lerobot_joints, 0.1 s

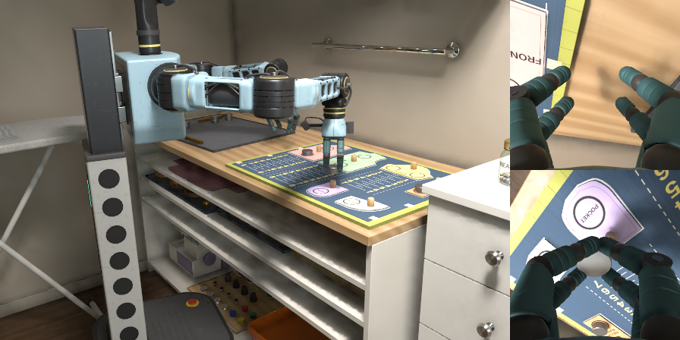R joints 90 58 -93 98 88 -92 -20, 481 -298 85, -5 -8 -100, 50 86 -10, 0, tips 21 -2 126, 19 9 129, -19 14 129, -19 -17 131. L joints 75 38 -74 92 67 -96 -9, 547 192 86, 16 11 -98, -52 85 1, 46, tips 18 31 131, 19 -31 131, -19 -31 131, -19 31 131. Torso joints 595. Base. Camera -177 -1463 506, 33 89 -31, 93 -35 -4
{"right_j1.pos": 90.0, "right_j2.pos": 58.1, "right_j3.pos": -93.0, "right_j4.pos": 98.2, "right_j5.pos": 87.8, "right_j6.pos": -92.1, "right_j7.pos": -19.7, "right_grip.pos": 0, "right_thumb_x.pos": 20.6, "right_thumb_y.pos": -1.7, "right_thumb_z.pos": 125.5, "right_index_x.pos": 18.6, "right_index_y.pos": 9.1, "right_index_z.pos": 128.6, "right_middle_x.pos": -18.6, "right_middle_y.pos": 14.1, "right_middle_z.pos": 129.5, "right_ring_x.pos": -18.6, "right_ring_y.pos": -16.6, "right_ring_z.pos": 130.6, "left_j1.pos": 75.2, "left_j2.pos": 38.5, "left_j3.pos": -73.9, "left_j4.pos": 91.6, "left_j5.pos": 67.3, "left_j6.pos": -95.7, "left_j7.pos": -9.0, "left_grip.pos": 41, "left_thumb_x.pos": 18.5, "left_thumb_y.pos": 31.2, "left_thumb_z.pos": 131.1, "left_index_x.pos": 18.6, "left_index_y.pos": -31.3, "left_index_z.pos": 130.9, "left_middle_x.pos": -18.6, "left_middle_y.pos": -31.4, "left_middle_z.pos": 131.0, "left_ring_x.pos": -18.6, "left_ring_y.pos": 31.1, "left_ring_z.pos": 131.1, "t1.pos": 595.3, "forward.pos": 0.0, "left.pos": 0.0, "turn_left.pos": 0.0}

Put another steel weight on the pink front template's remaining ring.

{"right_j1.pos": 90.0, "right_j2.pos": 59.5, "right_j3.pos": -92.8, "right_j4.pos": 97.7, "right_j5.pos": 87.6, "right_j6.pos": -92.3, "right_j7.pos": -21.5, "right_grip.pos": 0, "right_thumb_x.pos": 18.5, "right_thumb_y.pos": 11.9, "right_thumb_z.pos": 116.8, "right_index_x.pos": 18.6, "right_index_y.pos": -22.7, "right_index_z.pos": 105.6, "right_middle_x.pos": -18.6, "right_middle_y.pos": -21.3, "right_middle_z.pos": 105.6, "right_ring_x.pos": -18.6, "right_ring_y.pos": 22.2, "right_ring_z.pos": 104.7, "left_j1.pos": 73.1, "left_j2.pos": 51.4, "left_j3.pos": -72.4, "left_j4.pos": 99.1, "left_j5.pos": 66.6, "left_j6.pos": -94.0, "left_j7.pos": -12.2, "left_grip.pos": 42, "left_thumb_x.pos": 18.5, "left_thumb_y.pos": 31.4, "left_thumb_z.pos": 131.2, "left_index_x.pos": 18.6, "left_index_y.pos": -31.7, "left_index_z.pos": 131.0, "left_middle_x.pos": -18.6, "left_middle_y.pos": -31.7, "left_middle_z.pos": 131.1, "left_ring_x.pos": -18.6, "left_ring_y.pos": 31.5, "left_ring_z.pos": 131.1, "t1.pos": 595.4, "forward.pos": 0.0, "left.pos": -0.1, "turn_left.pos": 0.0}
